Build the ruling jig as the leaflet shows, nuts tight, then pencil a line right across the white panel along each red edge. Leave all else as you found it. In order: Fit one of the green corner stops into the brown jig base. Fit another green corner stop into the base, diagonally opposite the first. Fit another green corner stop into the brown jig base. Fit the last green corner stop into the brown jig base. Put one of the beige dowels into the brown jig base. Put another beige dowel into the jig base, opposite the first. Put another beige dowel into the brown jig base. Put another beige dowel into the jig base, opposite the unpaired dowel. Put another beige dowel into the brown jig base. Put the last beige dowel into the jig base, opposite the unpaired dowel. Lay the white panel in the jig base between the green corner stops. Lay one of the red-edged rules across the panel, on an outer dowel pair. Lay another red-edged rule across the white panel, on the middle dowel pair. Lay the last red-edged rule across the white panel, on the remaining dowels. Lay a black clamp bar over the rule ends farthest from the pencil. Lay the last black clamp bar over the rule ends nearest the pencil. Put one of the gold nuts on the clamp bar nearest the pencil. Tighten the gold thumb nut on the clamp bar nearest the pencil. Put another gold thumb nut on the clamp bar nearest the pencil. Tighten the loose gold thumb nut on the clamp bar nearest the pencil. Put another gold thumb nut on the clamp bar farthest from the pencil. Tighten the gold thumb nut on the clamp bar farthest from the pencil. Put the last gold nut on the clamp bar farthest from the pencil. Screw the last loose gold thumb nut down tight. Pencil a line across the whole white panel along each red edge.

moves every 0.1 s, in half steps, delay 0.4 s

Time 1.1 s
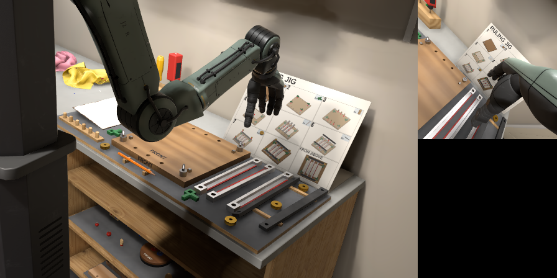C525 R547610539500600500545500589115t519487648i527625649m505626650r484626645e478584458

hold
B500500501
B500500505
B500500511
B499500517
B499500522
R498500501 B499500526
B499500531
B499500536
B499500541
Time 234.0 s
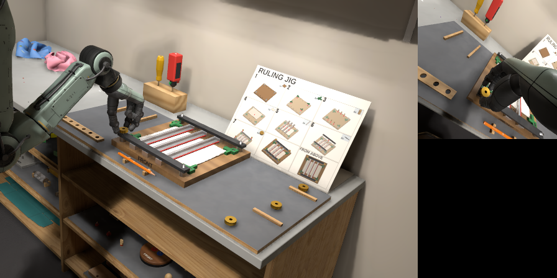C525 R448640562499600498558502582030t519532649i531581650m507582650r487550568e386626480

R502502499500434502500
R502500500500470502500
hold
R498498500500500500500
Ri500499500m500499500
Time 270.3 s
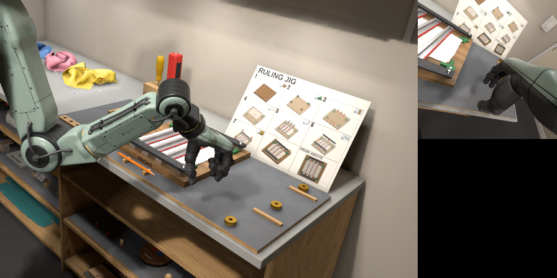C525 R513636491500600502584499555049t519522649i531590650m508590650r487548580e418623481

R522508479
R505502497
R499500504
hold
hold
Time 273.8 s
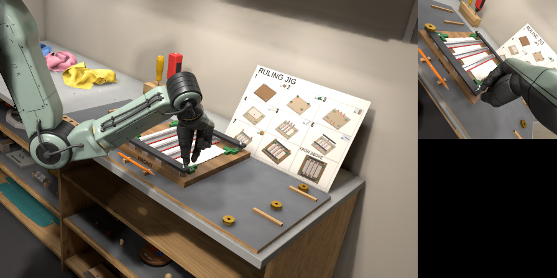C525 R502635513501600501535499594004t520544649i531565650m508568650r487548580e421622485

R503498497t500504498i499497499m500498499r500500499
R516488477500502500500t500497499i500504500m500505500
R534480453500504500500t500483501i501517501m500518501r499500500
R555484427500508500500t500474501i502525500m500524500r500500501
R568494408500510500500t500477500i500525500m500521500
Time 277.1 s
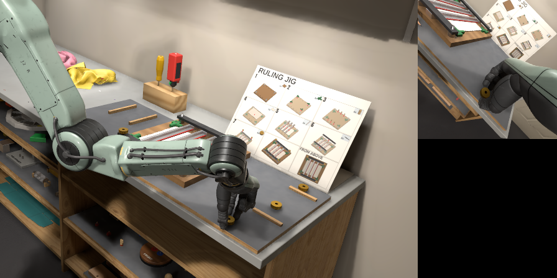C525 R530653472501600502544498590035t520528648i531583650m508581650r487548580e441612469

Rt500504500i500496500m500499500
Rt500499500i500496500
Ri500496500m500501499
Rt500503500i499500500m500498499
Rt501509499i500499500m500496499r500500498
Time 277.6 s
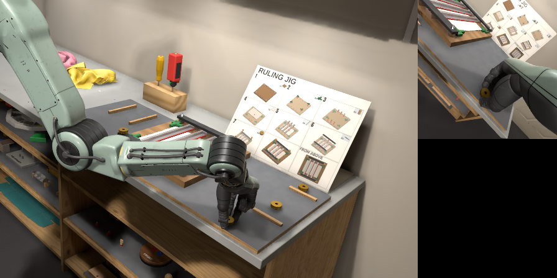C525 R530653472501600502544498590024t519532649i531576650m508574650r487548580e441612469

Rt501510498i500499499m500495499r500500496
Rt501509498i500497499
R500498500t501509498m500495498r500500496
R500486500i499496499r500500497
R497472505t500509498m500494498r500500497
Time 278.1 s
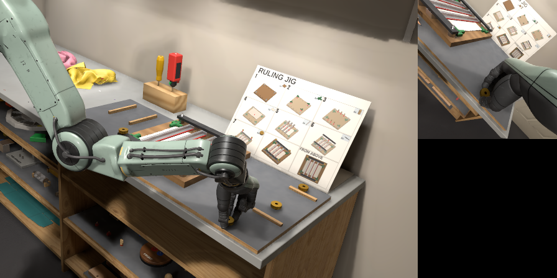C525 R530653472501600502544498590023t520533649i531575650m508574650r487548579e441612469

R480462530500498500500r500501497
R458456560500494500500t500510498r500501497
R443454579500492500500r500501497
R437456587500490502500t501512497i499495498m499493497r500501497
R436462593501488502500
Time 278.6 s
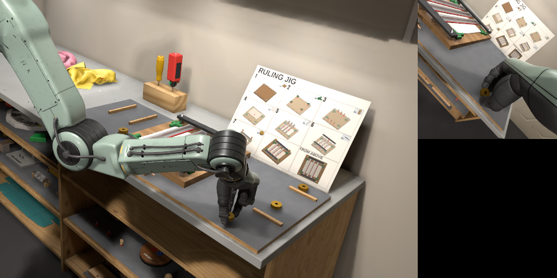C525 R530649473501600502544498590022t520533649i531574650m508574650r487548573e441612469

R435468595501488502500r500501498
R433476597501488502500r499502499
R433486595501490502500
R443504581502492500500
R458518560502492500500
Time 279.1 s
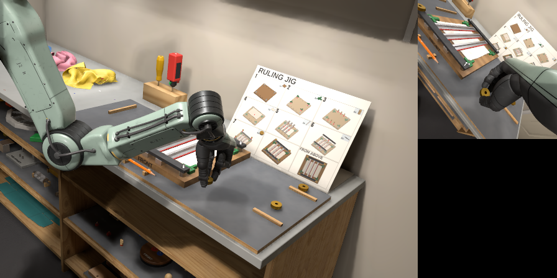C525 R514637496501600501536498593021t520534649i530574649m508574650r487550569e432618477

R480514530
R494506509
hold
hold
R501504502500500502500
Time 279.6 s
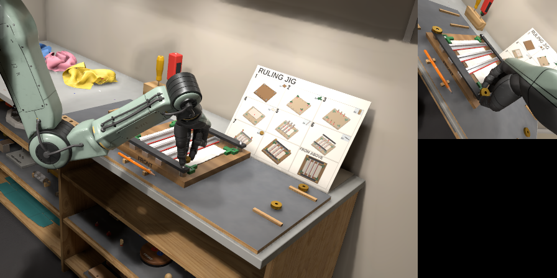C525 R499637517501600501528499596021t520534649i530574649m508574650r486552568e421622485

R501510504498500501500
R501510502t500512497
R502506500
R501502502
R499500504
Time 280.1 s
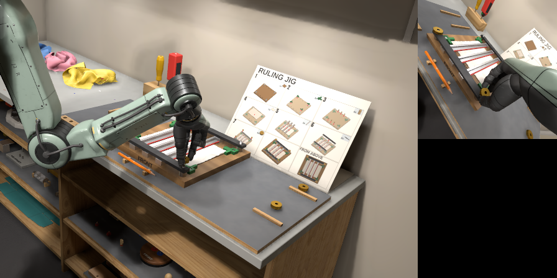C525 R499638517500600501528499596021t520534649i530574649m508574650r486552568e420622486

hold
R496500501
R496500499
R499500498
R500500498
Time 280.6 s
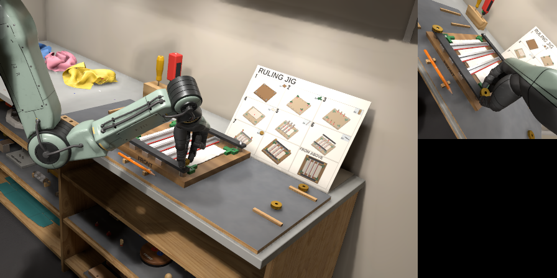C525 R499639518500600500528500596021t519534649i530574649m508574650r486552568e420622486

R502502499
R502504500
R500506502
hold
hold
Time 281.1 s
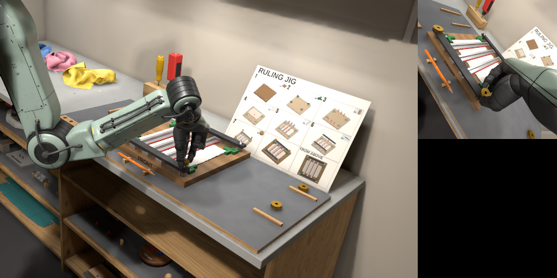C525 R499639517500600501528499596021t519534649i530574649m508574650r486552568e419622486

R500502502500516500500
R500502500500536500500
R500502500500558500500
R500502500500574500500
R500502500500580500500t500513497i500497499
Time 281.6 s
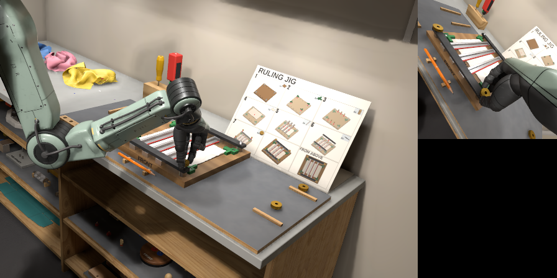C525 R499640518500600501530499595021t519533649i530574649m508573650r486552568e419623486

R500502500500578500500
R500502500498574500500
R500502500498572500500
R500502500499572498500
R500502500500572498500
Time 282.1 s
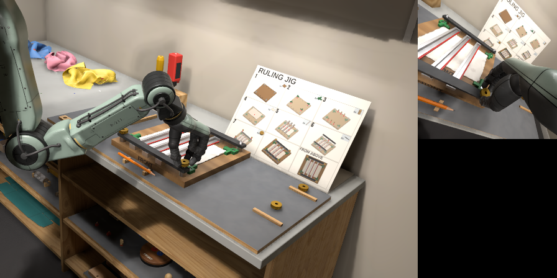C525 R499640517499600501579500561021t518534648i531574649m508574650r486552568e406625487

R500502500500574500500t502512497m500492497
R500502498498576500500
R500502500498576500500
R500502500500580502500
R500500500500572502500
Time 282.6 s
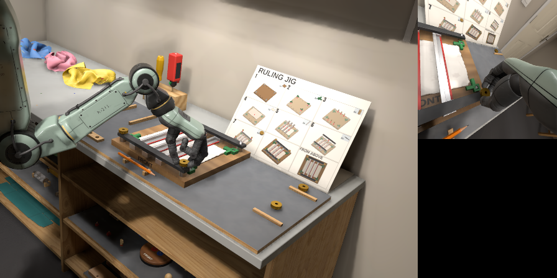C525 R499640517500600501600500497021t518534648i531574649m508574650r486552568e398626488

R500500500498540501500
hold
hold
R498502501501494502500t502510498m500493498
R497502503501486502500t501504499i500499500m500497499
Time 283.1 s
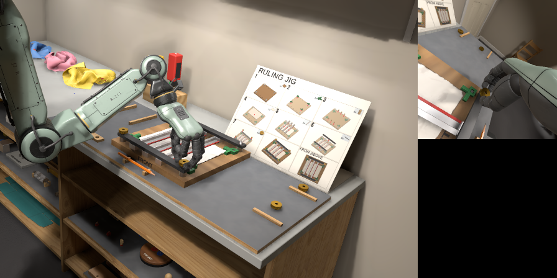C525 R499640517501600500576500435021t519534648i531574649m508574650r486552568e407625495

R495502503501470502500t500499500i500499500m500500499
R495500503502454500500t499499500i500500499m500501500
R498498501500438500500t499499500i500500499
R498498501500426500500t499498500i500500499m500500499
R498498501502424500500t499497500i500501500m500501500
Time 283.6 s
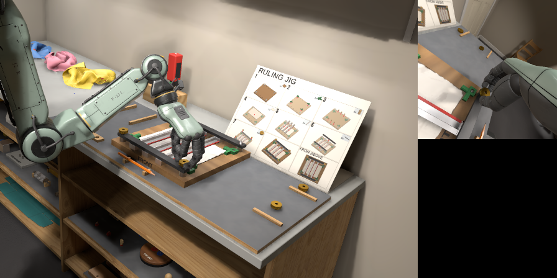C525 R499640517500600500578500437021t520534648i531575649m508574650r486552568e408625495

R498498501502424499500i499502500m500502500
R498500500502426499500t500499500
R500500500500428498500
R500498500500428500500m500500499
R500498500502428500500i500499500
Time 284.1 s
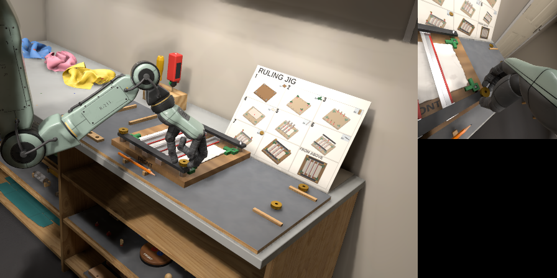C525 R499640517498600500600502497028t519531648i532578649m508577650r486552568e400626489

R500502498502426500500
R500502498500420500500
R502502499500418500500m500499500
R502504499500416502500
R500504498500436502500
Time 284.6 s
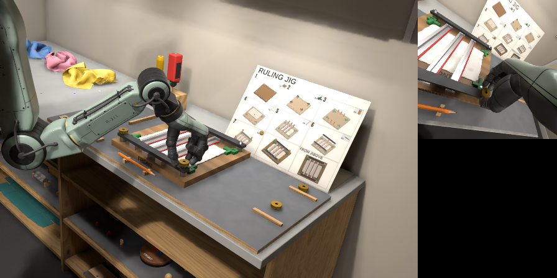C525 R499640517499600499578501563029t519531648i531579649m508579649r486552568e403626487

R500500500501470502500
R500500500
hold
R500500500
Rt501503500i500499501m500501500r501496512
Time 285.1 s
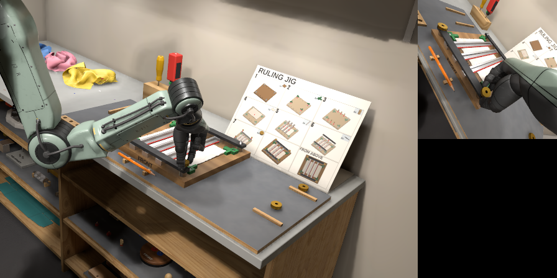C525 R499641517500600499522501598029t519531648i531579649m508578649r486552568e420622486

R500500500498504500500t501505500i500498501
R498498500498510500500i500497500
R498498500500514500500t500504500i500499500
R500500500500524500500t500502500i500498500m500499500
R500500500500540500500t501504499i499497500m500498500r500500497
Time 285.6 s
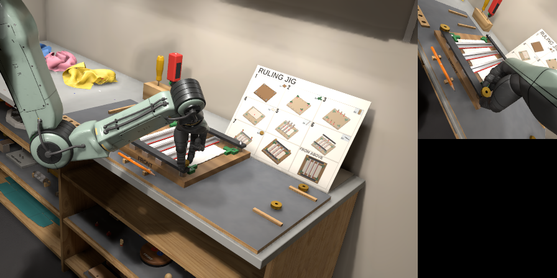C525 R499641517500600499521501598027t519532648i531578650m508579649r486549574e421622486

R500500502500556500500i499497499r500500496
R498502501500570500500t501506498i499495498m500496499
R498500500500576500500t501508499m500496499r500500496
R500500500498576500500t501508498i499495499m500495499
R500500500499576498500t502510498i499494499m500494498r500500497
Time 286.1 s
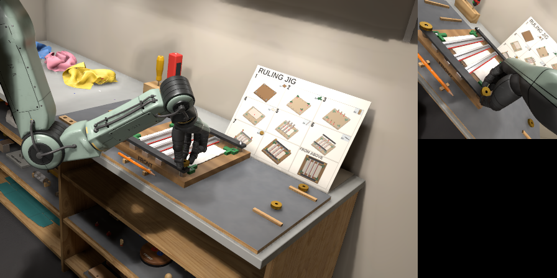C525 R499640517499600499546501589024t519535649i531577650m508579650r487548578e416623486

R500500500499572498500t502511497i499493498r500501497
R500500500500570500500m500494498r500501497
R500500500500570500500r500501497
R500500500498570500500r500501497
R500500500498572500500
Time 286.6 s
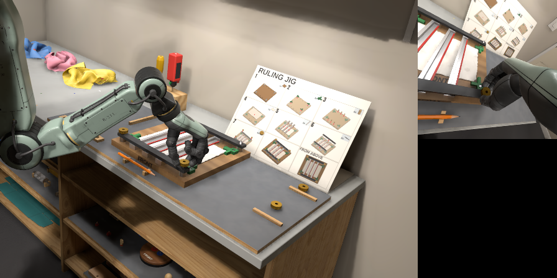C525 R499641517498600500590502543022t519536648i531576650m508578650r487548573e401626487

R498500500500576500500
R500500500500580500500r500502499
R500500500498572501500
R500498500498542501500
R498498500500514500500
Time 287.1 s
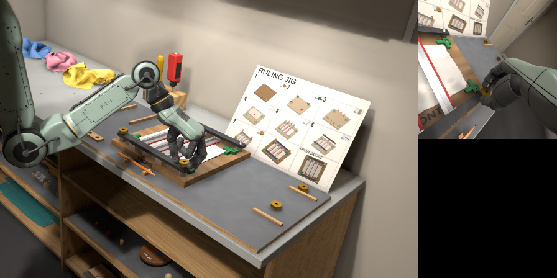C525 R499641518499600501597502477022t519536648i531576650m508578650r487550568e401626490

Rt501509498i499494499m500495498
Rt501507498
R500500500500500500500t501509498
hold
hold
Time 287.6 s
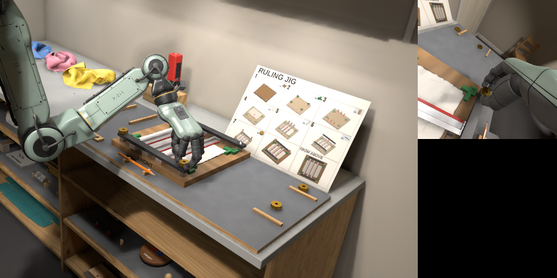C525 R499641518500600501575501433022t520537648i531576650m508578650r487552567e408625496

hold
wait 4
R498500500500494500500t501508498
R498500500500486502500t500504499i499498499m500498499
R498498500500470502500t500499500i500501500m500501500
R498496500500454500500
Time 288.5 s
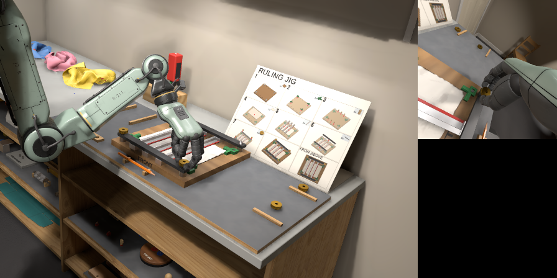C525 R499641518500600501575501433022t520536648i531576650m508578650r487552567e408624496

R498496500500438500500t499499500m500501500
R499496498500426500500i500501500m500501500
R500496500502424499500t500498500i500502500m500502500
R500498500502426499500t500497500i500502500m500502500
R500498500500426498500
